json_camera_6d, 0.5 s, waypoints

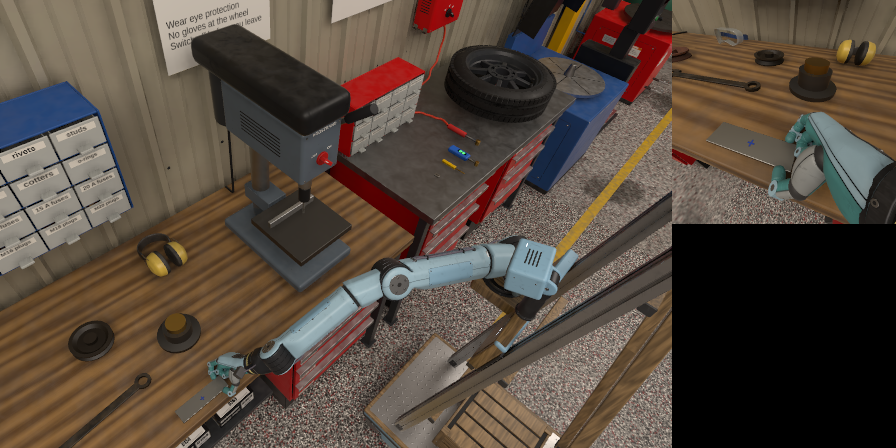R -341 469 1307, -45 84 31, -74 -54 40, 24, tips 17 19 107, 17 73 108, 6 45 65, -10 42 58, -22 41 53. Camera 1312, 9 -66 -75
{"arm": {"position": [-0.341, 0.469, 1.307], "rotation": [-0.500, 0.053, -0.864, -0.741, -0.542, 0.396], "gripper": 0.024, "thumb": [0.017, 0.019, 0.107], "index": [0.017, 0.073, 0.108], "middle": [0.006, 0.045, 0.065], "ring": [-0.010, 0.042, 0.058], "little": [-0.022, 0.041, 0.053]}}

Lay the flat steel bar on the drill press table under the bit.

{"arm": {"position": [-0.300, 0.436, 1.340], "rotation": [-0.522, 0.068, -0.850, -0.732, -0.548, 0.405], "gripper": 0.009, "thumb": [0.017, 0.030, 0.104], "index": [0.018, 0.063, 0.104], "middle": [0.006, 0.045, 0.064], "ring": [-0.010, 0.043, 0.056], "little": [-0.022, 0.041, 0.051]}}
